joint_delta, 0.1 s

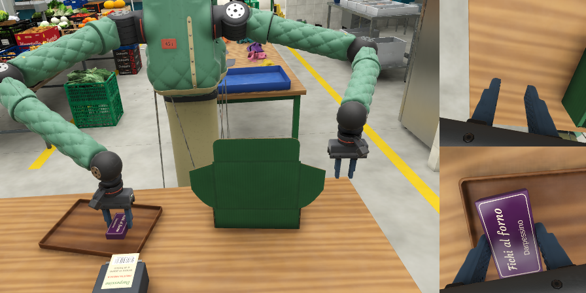R joints 82 39 -107 95 -102 67 -115, 800 -179 75, 6 0 -100, -8 -100 0, 54. L joints 49 71 -60 101 75 -83 22, 702 550 145, 0 0 -100, -10 -99 0, 32. Torso joints 802. Base. Camera 1619 162 778, -88 -1 -48, 2 100 -6

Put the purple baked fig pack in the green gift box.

R535500506541520532530498 L501500500500501499499500 T499 B500500500
